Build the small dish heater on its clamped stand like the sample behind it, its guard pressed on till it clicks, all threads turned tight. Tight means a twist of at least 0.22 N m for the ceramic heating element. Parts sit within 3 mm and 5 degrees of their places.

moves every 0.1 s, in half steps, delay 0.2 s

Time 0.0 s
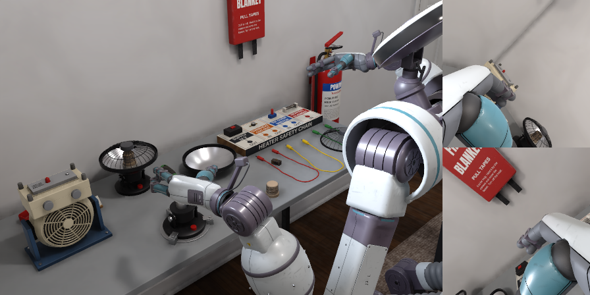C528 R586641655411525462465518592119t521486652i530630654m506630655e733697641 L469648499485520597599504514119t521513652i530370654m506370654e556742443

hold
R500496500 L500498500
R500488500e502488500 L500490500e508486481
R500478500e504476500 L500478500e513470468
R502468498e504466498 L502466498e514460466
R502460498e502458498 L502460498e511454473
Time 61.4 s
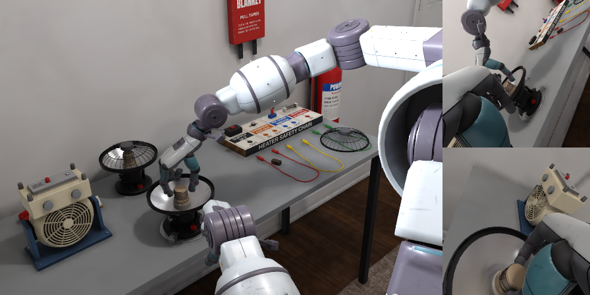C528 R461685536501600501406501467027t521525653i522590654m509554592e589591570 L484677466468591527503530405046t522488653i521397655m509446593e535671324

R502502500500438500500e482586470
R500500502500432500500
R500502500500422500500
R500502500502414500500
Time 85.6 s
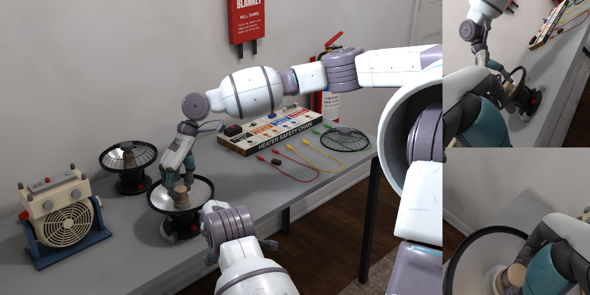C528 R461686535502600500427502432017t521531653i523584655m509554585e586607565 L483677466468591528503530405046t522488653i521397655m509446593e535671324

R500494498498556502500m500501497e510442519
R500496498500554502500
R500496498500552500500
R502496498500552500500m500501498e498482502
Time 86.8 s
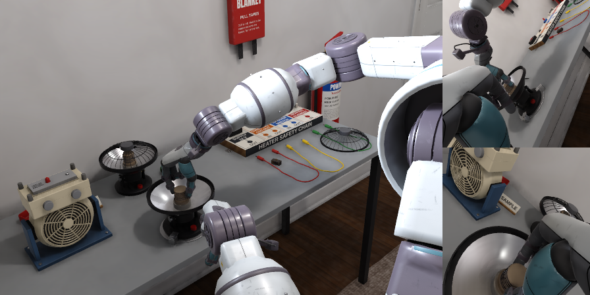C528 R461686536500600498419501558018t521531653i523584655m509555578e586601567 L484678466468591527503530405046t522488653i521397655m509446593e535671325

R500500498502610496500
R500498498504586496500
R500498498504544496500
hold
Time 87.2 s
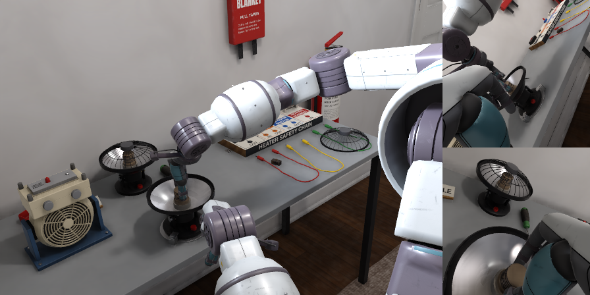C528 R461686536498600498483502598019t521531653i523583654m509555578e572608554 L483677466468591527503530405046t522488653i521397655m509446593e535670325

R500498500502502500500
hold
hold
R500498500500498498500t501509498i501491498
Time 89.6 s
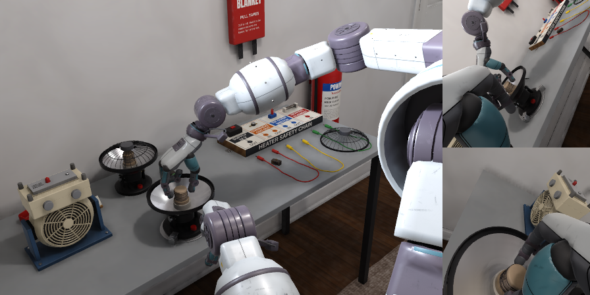C528 R461685535500600501409500459027t521525653i522590655m509554592e590595570 L484678466468591527503530405046t522488653i521397655m509446593e535671324

R500500502500430500500
R498500500500420500500
R500504500502410500500e408502432
R500504498502400500500
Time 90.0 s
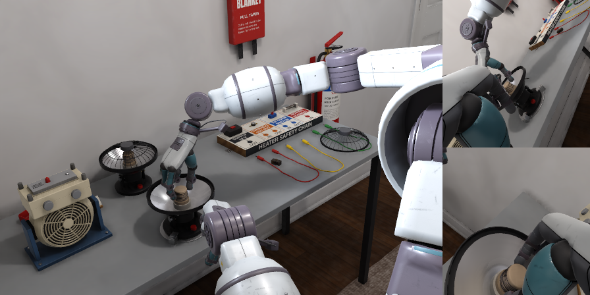C528 R461685535499600500436499423027t521525653i522590655m509554592e585609564 L484677466468591527503530405046t522488653i521397655m509446593e535671324

R498500500504398500500
R500502498504404498500
R500502500506412497500
R500498500506436497500
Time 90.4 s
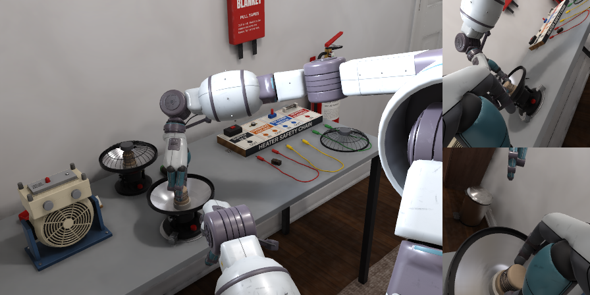C528 R461685535498600498499498400027t521525653i522590655m509554592e565609547 L484678466468591527503530405046t522488653i521397655m509446593e535670325

R500496500506468495500
hold
hold
R500500502
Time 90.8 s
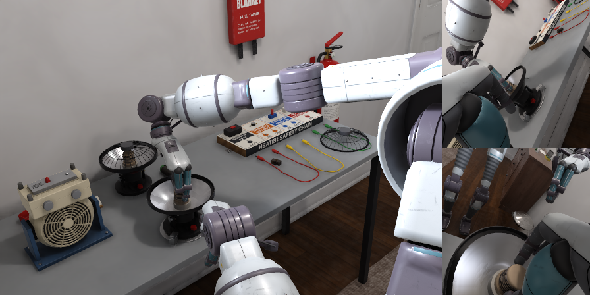C528 R461685535499600498542499409027t521525653i522590655m509554592e548606528 L483678465468591527503530405046t522488653i521397655m509446593e535670325

hold
Rt501502500i500498500
Rt500505500i500494500
R500502502t500509500i500491500
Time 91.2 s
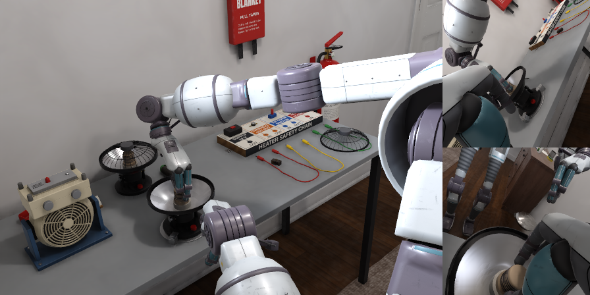C528 R462685535500600499543500410027t521525653i522590655m509554592e547605526 L484678466468591527503530405046t522488653i521397655m509446593e535670324

R500502502502504500500t500511500i501489500
R500500500502510500500t501504499i501496499
R500500500500522500500t502521494i503479493m500500497e529502547
R500502500498540500500t505538486i507463484m500499496
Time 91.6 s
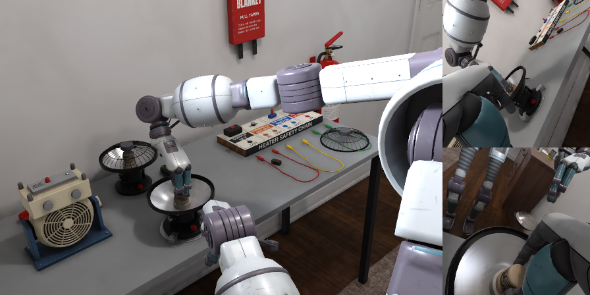C528 R461685536500600500542500409019t521530653i523584655m509554592e547605526 L483678466468591527503530405046t522488653i521397655m509446593e535670324

R498500502498566500500t506546482i508459481
R498498502498588500500t507547481i509457480m500500496e608522617
R500496502498598502500m500500496
R500496502498600502500m500500496e620512601
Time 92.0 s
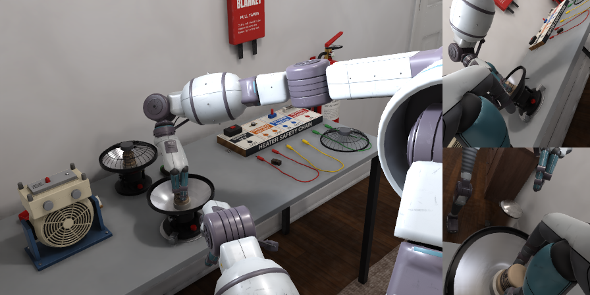C528 R461686535501600501523501403017t520531653i523582654m509554590e557607540 L483678465468591527503530405046t522488653i521397655m509446593e535670324

R498496502496596502500i509456480m500500496e606498583
R498496502496590504500e586476569
R500496502498580504500m500500496
R500496502498568504500
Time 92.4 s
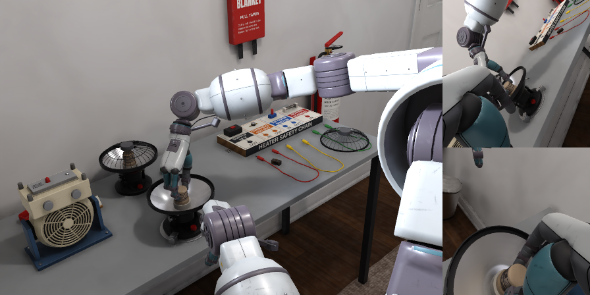C528 R461686535502600501449502414016t520531653i523582654m509554584e579609560 L483677466468591528503530405046t522488653i521397655m509446593e535671324

R500496502498562502500m500501497e534458530
R498494502498552502500
R500494500498530502500
Rm500501499
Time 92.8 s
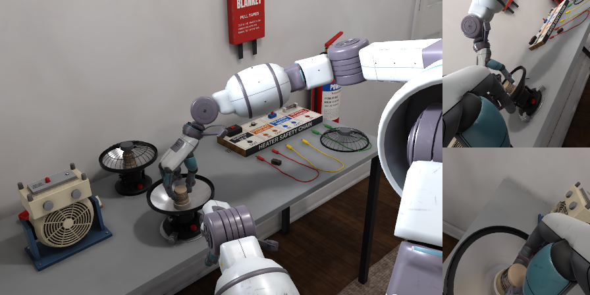C528 R461686535501600500414501450016t520532653i523583654m509554580e589602568 L483678466468591527503530405046t522488653i521397655m509446593e535671324

hold
hold
R498496502500520500500
R498496502500538500500
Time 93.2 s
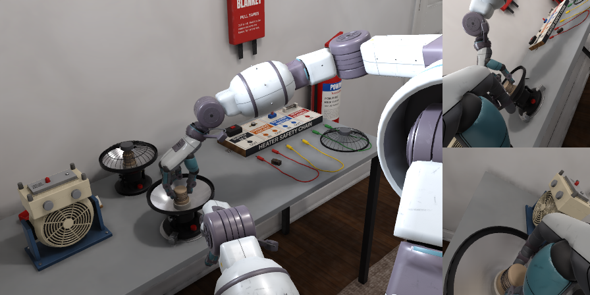C528 R461686535501600499408500461017t520532653i523583655m509555579e591599570 L483678466468591527503530405046t522488653i521397655m509446593e535671324

R500496502500548500500
R500496502500550500500
R500496502502550500500
R500496502502550500500e498502498
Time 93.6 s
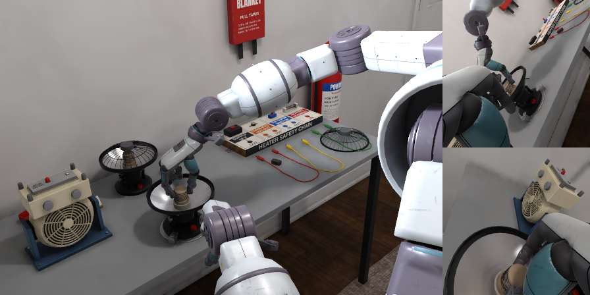C528 R461686535501600499402501481017t519532653i523583655m509556579e591595570 L483677465468591527503530405046t522488653i521397655m509446593e535671324

R500496504500550500500t512546481
R500496504500548502500
R500496504502532500500
R500496504502514500500
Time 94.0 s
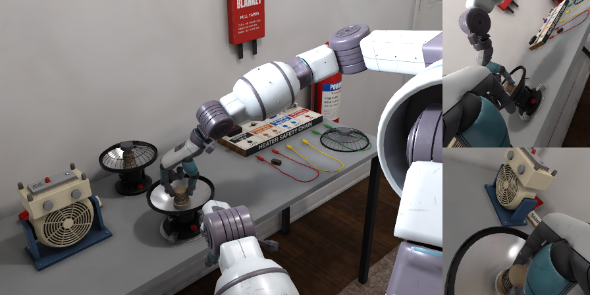C528 R461686535501600499401501516017t516532652i523582655m509556579e590596570 L483678465468591527503530405046t522488653i521397655m509446593e535671324

hold
Rt515546481i508457480
R500496504500504500500
R500496504500512500500e496496498
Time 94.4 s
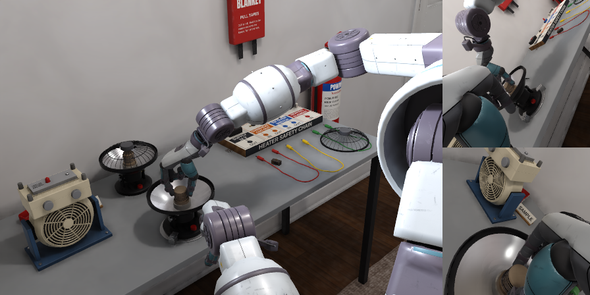C528 R461686535500600499404500528017t516532652i523582655m509556579e590598569 L483678465468591527503530405046t522488653i521397655m509446593e535671324

R500496504500520500500
R500496504500524498500
R502496504500524498500t516547480
R502496504502516500500
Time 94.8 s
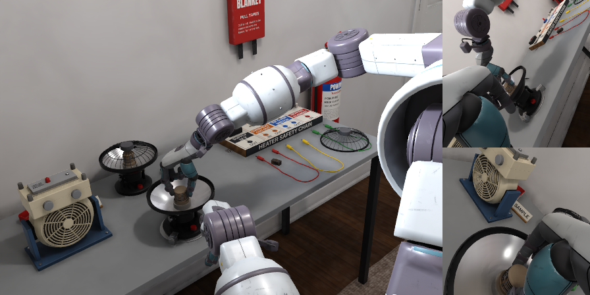C528 R461686535500600499407500536017t516532652i524582655m509556579e589598569 L483678466468591527503530405046t522488653i521397655m509446593e535671324

R502496502502508500500
hold
hold
R502498504t509525493i502477492
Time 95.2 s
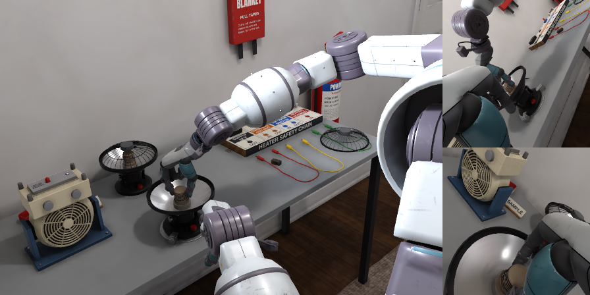C528 R461686535500600499410500543017t516532652i524582655m509556579e588599568 L483678466468591527503530405046t522488653i521397655m509446593e535671324

Rt500501500i500499500
R502500504t500499500i500501500
hold
Rt500501500i500501500
Rt500500499
Rt500496500i499504500m500500501
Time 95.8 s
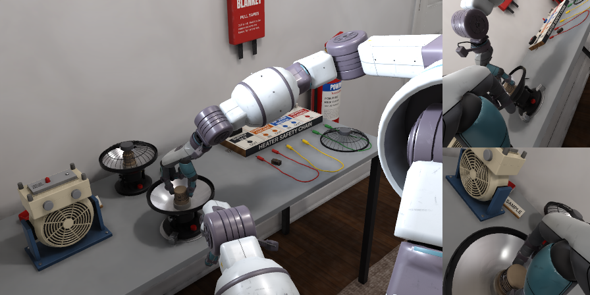C528 R461686536500600500410500544021t516529653i524584655m509556579e588599568 L484678466468591527503530405046t522488653i521397654m509446593e535671324

Rt503492500i498509500m500499506
R500500498t504493500i497510499m500498509
Rt504497500i498505499m500498509
Ri499500500m500500507
Rm500501505
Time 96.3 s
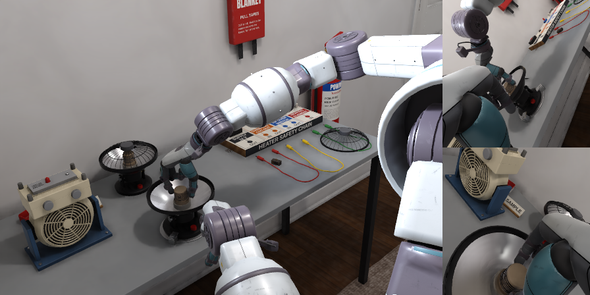C528 R461686536500600500410500544030t518523653i522593655m509554584e588599568 L484678466468591527503530405046t522488653i521397655m509446593e535671324

R500488500t501496500i500503500
R500468500t501492501i500508500m500500502
R504446504500502500500t501489501i500511500e507466509
R513430507500504500500t500490500i500510500e514458515
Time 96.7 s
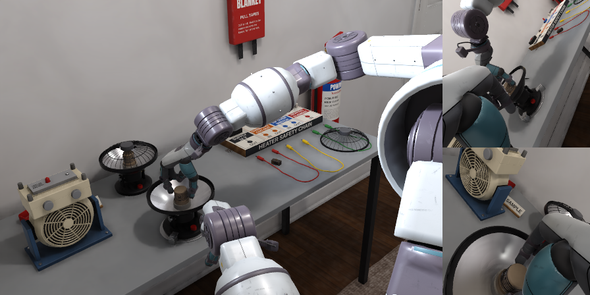C528 R461686536500600500410500544031t521522653i521594655m509554592e588599568 L484678466468591527503530405046t522488653i521397655m509446593e535671324

R534438518500512504500t500494500e535466524
R566464533499524506500e560488533
R590490548499534508500e581504537
R601500555499538508500e588510534
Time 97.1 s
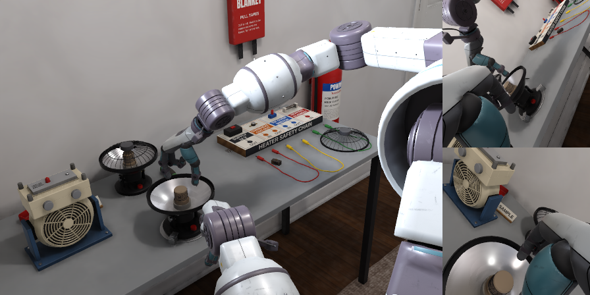C528 R462674537499600500411500546048t521512653i521605655m509554593e592592571 L483678466468591527503530405046t522488653i521397655m509446593e535670324

R601506555501538508500e588514530
R601510553501538508500e586516527
R599512553501540508500e583516523
R597510557501540508500e582512517
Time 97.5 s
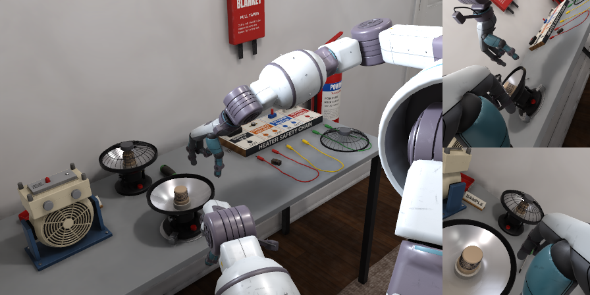C528 R483672548492600501427494568050t521510653i521606655m509554593e609593578 L484677466468591528503530405046t522488653i521397655m509446593e535670324

R593512560501540508500e580512513
R590514564501538508500e576510510
R588518565499538508500e573512508
R582516569501538508500e569510506
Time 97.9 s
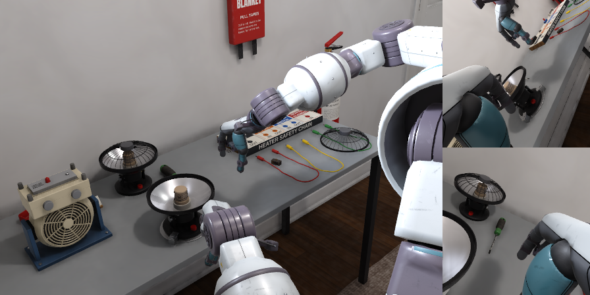C528 R502673559485599504449489586050t521510653i521606655m509554593e627596582 L483677466468591528503530405046t522488653i521397655m509446593e535670324

R580516569501540508500e565510503
R577516574501540508500e561510501
R573516574501538508500e556508500
R571522576501538508500e552508498
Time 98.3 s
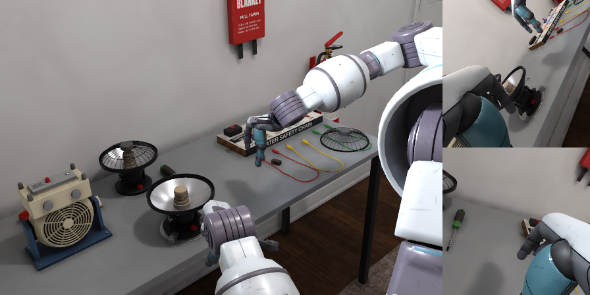C528 R520677573481598509475487596050t521510653i521606655m509554593e642599584 L484678465468591527503530405046t522488653i521397655m509446593e535670324

R567518579501540510500e548504497
R568520581501540510500e544504497
R566520581501538508500e540506497
R568520583501538508500e540506495
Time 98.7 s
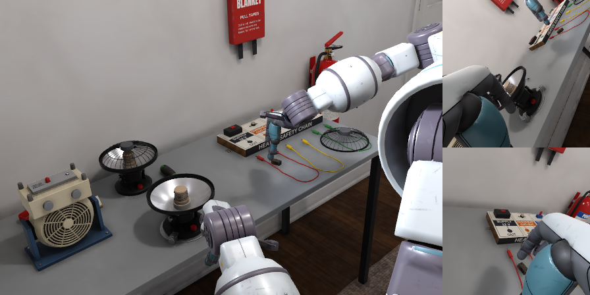C528 R534680589477596514503486599050t521510653i521606655m509554593e653600583 L483677466468591527503530405046t522488653i521397655m509446593e535670324

R570518581501538510500e540502494
R575516580501538510500e540500494
R579516578501538508500e540500495
R583514577501538508500e540498495
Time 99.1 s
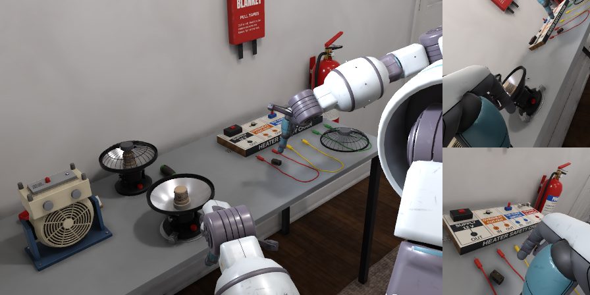C528 R548684607475594521531487594050t521510653i521606655m509554593e662601582 L483677466468591527503530405046t522488653i521397655m509446593e535670324

R585512573501536508500e542494493
R589508572501534508500e543492491
R590508568501532508500e545490491
R594506564501532508500e545490491
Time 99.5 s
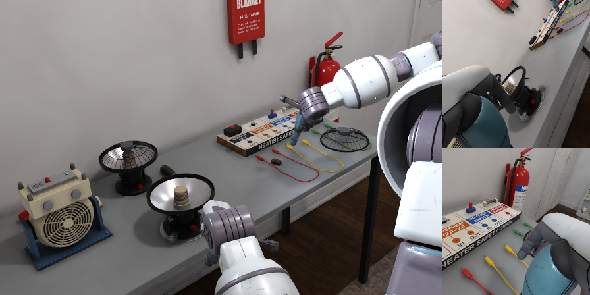C528 R563687621475593527553489584050t521510653i521606655m509554593e670600581 L484678465468591527503530405046t522488653i521397655m509446593e535671324

R597504559501530506500e549490488
R597500555501528506500e549486488
R599500553501528506500e551484486
R601500553501528506500e547482487
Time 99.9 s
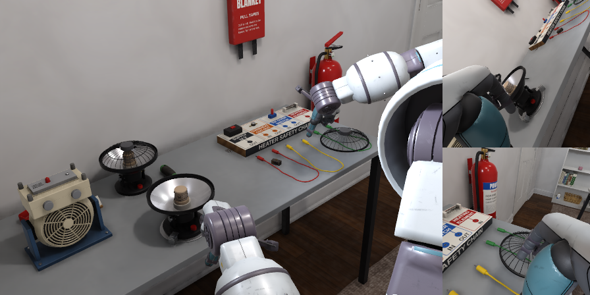C528 R584688636477591534573493568050t521510653i521606655m509554593e680598579 L484678466468591527503530405046t522488653i521397655m509446593e535671324

R599498553501526506500e543480487
R596504551499526506500
R584512551501522506500
R564526547500518504500
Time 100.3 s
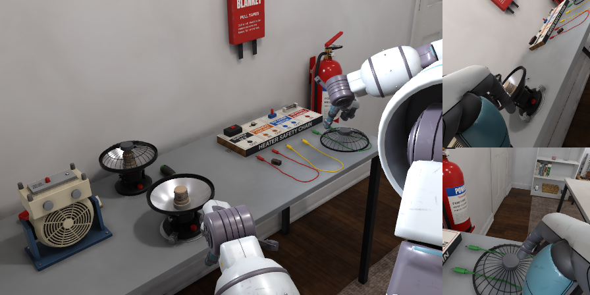C528 R605688648480590538585497552050t521510653i521606655m509554593e690594576 L484677466468591527503530405046t522488653i521397655m509446593e535670324

R537536540500512502500
R509540529
R498532516
R497516506
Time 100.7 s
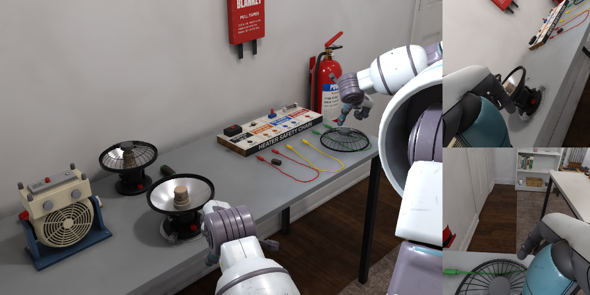C528 R619693657482590540591500541050t521510653i521606655m509554593e693595575 L484677465468591527503530405046t522488653i521397655m509446593e535671324

hold
hold
hold
R494510503t500504500i500496500
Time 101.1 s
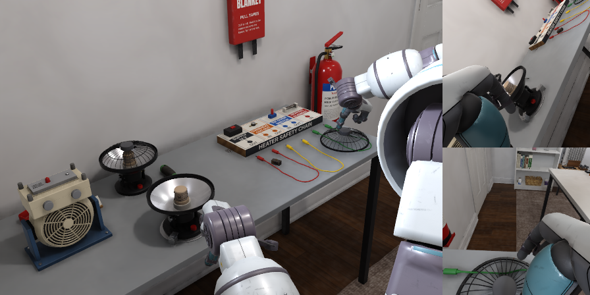C528 R619697660482590541592500540050t521510653i521606655m509554593e691597575 L483678466468591527503530405046t522488653i521397655m509446593e535671324

R491520507t500508500i500493500
R489526509t500511500i500490500
R493524509500502500500t500511500i500489500
R493522509t500510500i501489500
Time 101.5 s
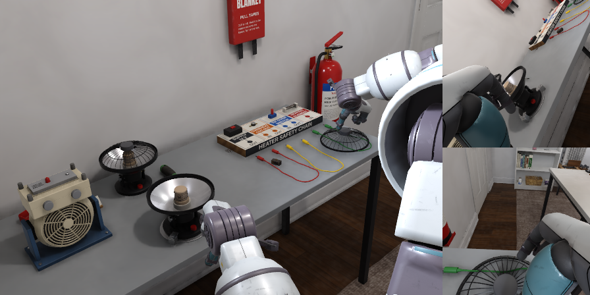C528 R618699660482590541591500540045t521513653i521603655m509554593e689598576 L484678465468591527503530405046t522488653i521397654m509446593e535671324

R495520509t500509500i501489500
R497518508t500509500i501489500
R497518506t500510500i501490500e486504504
R496512504t500499500i500499500
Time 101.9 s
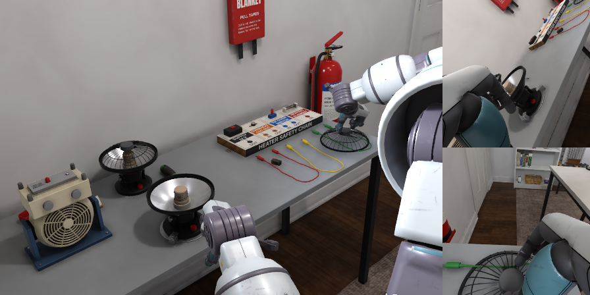C528 R617704662482590541592500540026t521525653i522590655m509554593e685601577 L484678466468591527503530405046t522488653i521397655m509446593e535671324

Rt502511497i502488497m500500498
R500508502t503524493i504475492m500499496
Rt504534489i506466488
Rm500500496
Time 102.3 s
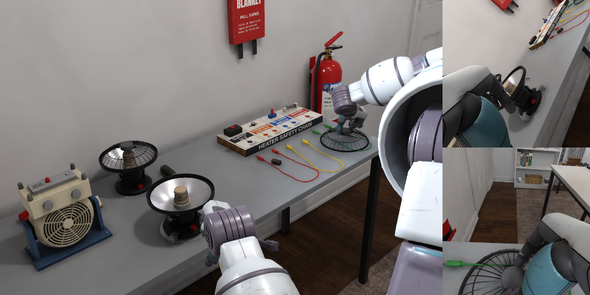C528 R616705663482590541592500540022t521528654i522587655m509554593e684601577 L484678465468591527503530405046t522488653i521397655m509446593e535670324

Rt503535489i505466488m500500496
Rm500500496
Rm500500496
hold
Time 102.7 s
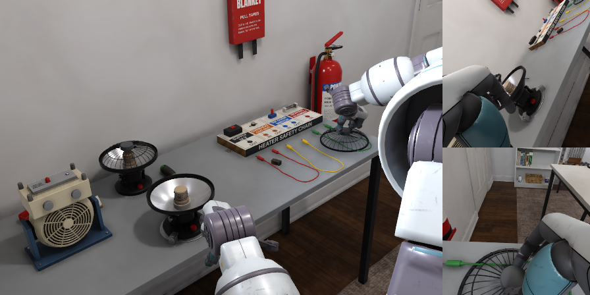C528 R616706663482590541592500540020t522530653i524585655m509554587e684601577 L484678465468591527503530405046t522488653i521397655m509446593e535671324

Rt504534489m500500496
hold
hold
R500502500m500501498
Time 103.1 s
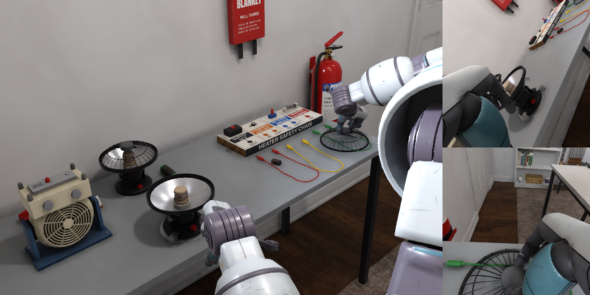C528 R616706663482589541592500540020t521530653i523585654m509554583e684601577 L484678465468591527503530405046t522488653i521397655m509446593e535671324

R500498500
R500490500
R500482500m500501499
R500476500
R500476498
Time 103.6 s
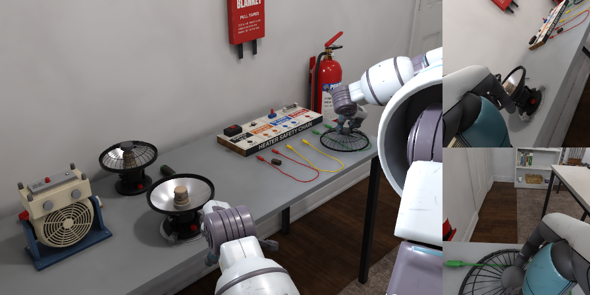C528 R616705663482590541592500540020t521530653i523585654m509555580e684601577 L484678466468591527503530405046t522488653i521397655m509446593e535671324

R500478500
R500480500
R500488500
hold
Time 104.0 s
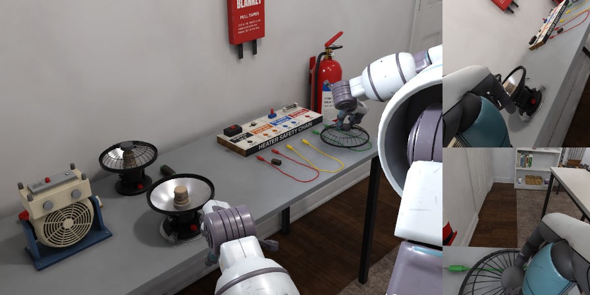C528 R616700663482590541592500540020t521530653i523585654m509555579e686599577 L483677465468591527503530405046t522488653i521397655m509446593e535671324

hold
R496480496500498500500
R487462489500496500500
R462456470500492500500
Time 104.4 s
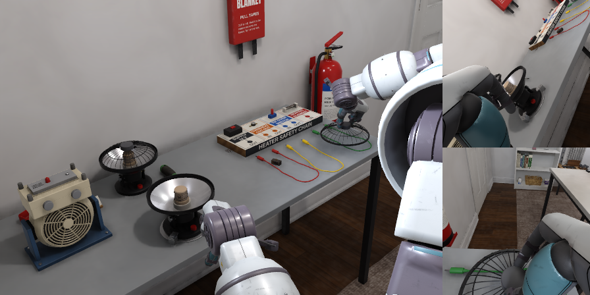C528 R616699663482590541592500540020t521530653i523585654m509555579e686599577 L484678466468591527503530405046t522488653i521397655m509446593e535671324

R438468447500486500500e496488504
R418480435500482500500e487494506
R414488431500482500500e479502506
R411492428500482500500e473510507
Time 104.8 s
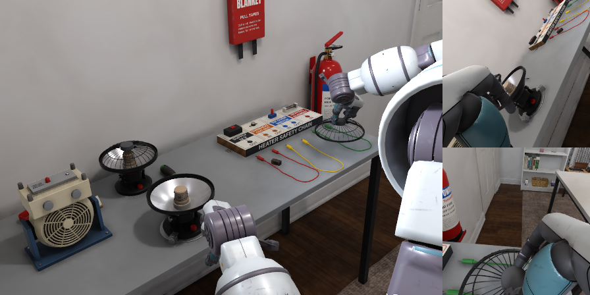C528 R607691655479589540589500546020t521530653i523585654m509555579e688596577 L484678465468591527503530405046t522488653i521397655m509446593e535671324

R413496427500482500500e471514507
R412492430500480500500e465510510
R412488430500480500500
R413486427498482500500
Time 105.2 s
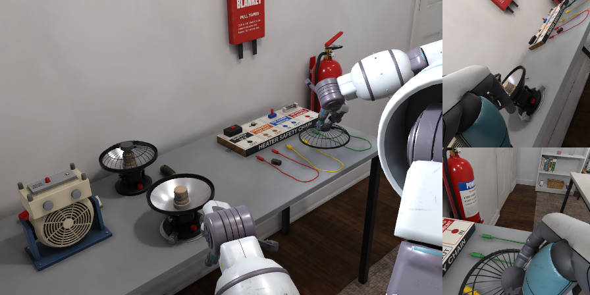C528 R591689642475589537583500556020t521530653i523585654m509555579e682598578 L484678466468591527503530405046t522488653i521397655m509446593e535671324

R411484428498482500500
R413482429500482500500e453508509
R413480429500482500500e451506510
R413474429500482502500e449506508
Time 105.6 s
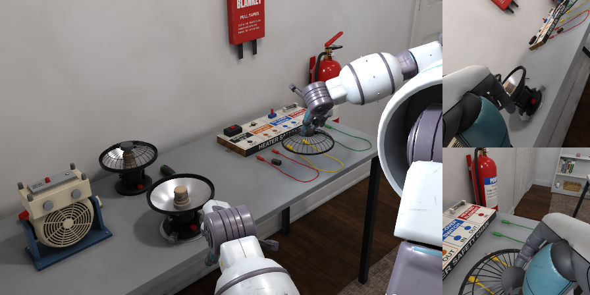C528 R570686626470590533573500568020t521530653i523585654m509555579e674600580 L483677466468591527503530405046t522488653i521397655m509446593e535671325

R413474429500482500500e446508506
R415472429500482500500e442506507
R415470429498482500500e440504507
R417470429498482500500e438504505
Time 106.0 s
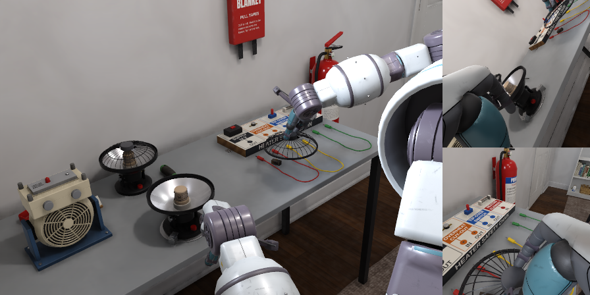C528 R552681611466589529564500577020t521530653i523585654m509555579e664602582 L483677466468591527503530405046t522488653i521397655m509446593e535670324

R416464433500482500500e436502503
R416466431500484500500e432502500
R415468429500484500500e430502500
R415468429500484502500e427500498
